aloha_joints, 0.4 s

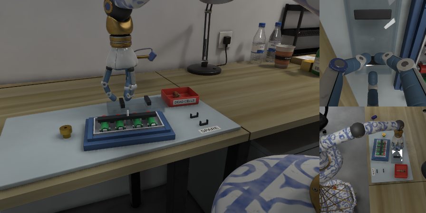R joints 19 61 31 61 -31 65 -113, 664 -44 66, 0 -1 -100, -57 82 -1, 21, tips 0 -12 147, 10 6 147, -28 16 147. Torso joints 520. Base. Camera 92 300 326, 69 -59 -41, -64 -76 1
[0.330, 1.070, 0.549, 1.062, -0.543, 1.141, -1.975, 0.15, 0.000, -0.012, 0.147, 0.010, 0.006, 0.147, -0.028, 0.016, 0.147, 0.520, 0.000, 0.000, 0.000]

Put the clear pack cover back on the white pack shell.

[0.329, 1.091, 0.541, 1.069, -0.550, 1.112, -1.975, 0.15, 0.000, -0.012, 0.147, 0.010, 0.006, 0.147, -0.028, 0.016, 0.147, 0.520, 0.000, 0.000, 0.000]
